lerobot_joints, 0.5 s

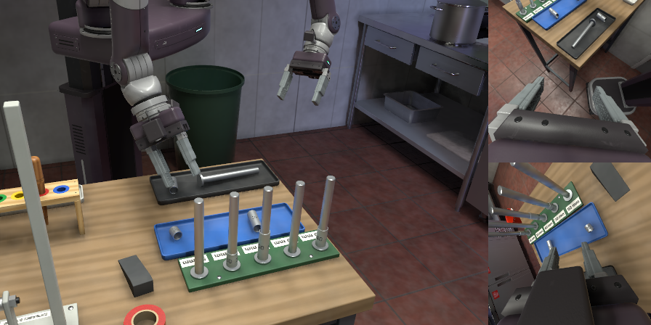R joints 42 42 22 126 -21 -44 46, 372 -394 119, 55 -16 -82, -79 -41 -46, 46. L joints 4 62 -6 107 66 48 14, 455 64 142, -5 -68 -73, -97 19 -11, 94. Torso joints 797. Camera 772 -1034 571, -34 80 -49, 91 41 4
{"right_j1.pos": 42.2, "right_j2.pos": 42.2, "right_j3.pos": 22.1, "right_j4.pos": 125.6, "right_j5.pos": -21.5, "right_j6.pos": -44.2, "right_j7.pos": 46.1, "right_grip.pos": 49, "left_j1.pos": 3.9, "left_j2.pos": 62.0, "left_j3.pos": -6.0, "left_j4.pos": 106.8, "left_j5.pos": 65.7, "left_j6.pos": 47.7, "left_j7.pos": 13.5, "left_grip.pos": 100, "t1.pos": 796.8}

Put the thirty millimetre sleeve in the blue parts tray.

{"right_j1.pos": 24.4, "right_j2.pos": 48.7, "right_j3.pos": 18.7, "right_j4.pos": 111.2, "right_j5.pos": 18.1, "right_j6.pos": -36.7, "right_j7.pos": 5.2, "right_grip.pos": 49, "left_j1.pos": 3.9, "left_j2.pos": 61.9, "left_j3.pos": -6.0, "left_j4.pos": 106.9, "left_j5.pos": 65.8, "left_j6.pos": 47.8, "left_j7.pos": 13.4, "left_grip.pos": 100, "t1.pos": 796.8}
